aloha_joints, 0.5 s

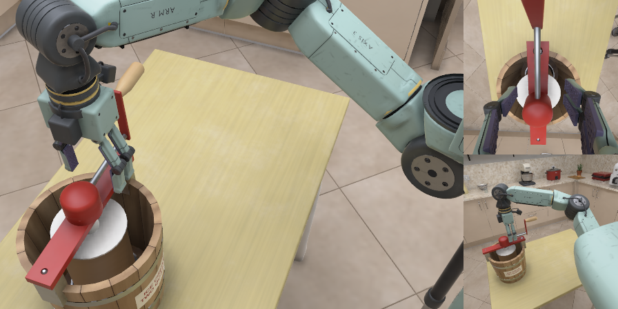R joints 7 120 -84 78 -62 100 152, 657 332 294, 0 1 -100, -97 -23 0, 75. Torso joints 596. Base. Camera 222 649 887, 35 -56 -75, -85 -53 0
[0.119, 2.087, -1.468, 1.363, -1.077, 1.752, 2.662, 0.62, 0.596, 0.000, 0.000, 0.000]

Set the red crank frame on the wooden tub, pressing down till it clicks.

[0.268, 2.124, -1.242, 1.616, -0.984, 1.817, 2.862, 0.62, 0.596, 0.000, 0.000, 0.000]
